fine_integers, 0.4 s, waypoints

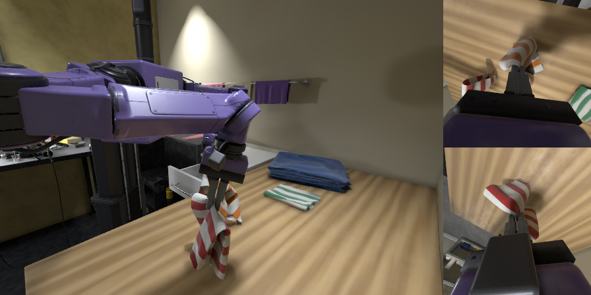R 369 -318 989, -23 -2 -97, 97 8 -23, 8. L 320 -97 980, -14 -20 -97, 56 79 -24, 3. Base. Camera 450 -720 1230, -15 95 -26, 99 16 1
36892,-31796,98904,-20107,-21908,2653,752,32034,-9728,98036,-9255,-29037,3611,257,0,0,0

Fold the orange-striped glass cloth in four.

36917,-31741,98834,-20103,-21909,2666,503,34020,-6102,95707,-9248,-29010,3615,516,-2,0,-1
